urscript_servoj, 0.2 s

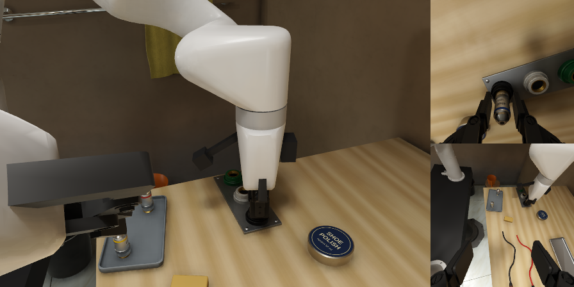R joints 10 -50 -20 147 32 75 -100, 338 -249 289, 17 71 -69, 98 -9 15, 89. L joints 31 31 0 94 0 55 -163, 574 23 51, 0 0 -100, 24 97 0, 35. Camera 415 -402 409, 18 86 -48, 97 -22 -4
servoj([0.1671, -0.8708, -0.3502, 2.5659, 0.5582, 1.3160, -1.7403]) # right
rq_move(0) # right
servoj([0.5384, 0.5444, 0.0002, 1.6386, -0.0008, 0.9547, -2.8492]) # left
rq_move(155) # left

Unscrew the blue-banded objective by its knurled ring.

servoj([0.5248, 0.5447, 0.0162, 1.6380, -0.0099, 0.9544, -2.9201]) # left
